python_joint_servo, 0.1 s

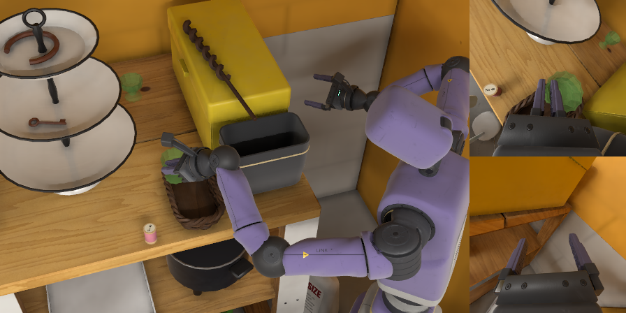R joints 2 102 -28 117 -39 -35 -77, 427 -352 54, 98 -5 -19, 6 -84 53, 68. L joints 84 31 -55 79 -141 70 48, 583 146 135, 82 -3 -56, 7 -98 17, 8. Torso joints 314. Camera 3 955 1200, 31 -62 -72, -89 -46 1
right.servo_j([0.039, 1.772, -0.492, 2.049, -0.674, -0.619, -1.350])
right.gripper.move(0.068)
left.servo_j([1.467, 0.539, -0.955, 1.381, -2.455, 1.224, 0.846])
left.gripper.move(0.008)
torso.move(0.314)

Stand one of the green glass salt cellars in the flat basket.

right.servo_j([0.038, 1.772, -0.492, 2.050, -0.673, -0.620, -1.351])
left.servo_j([1.444, 0.524, -0.961, 1.465, -2.458, 1.242, 0.877])
left.gripper.move(0.000)
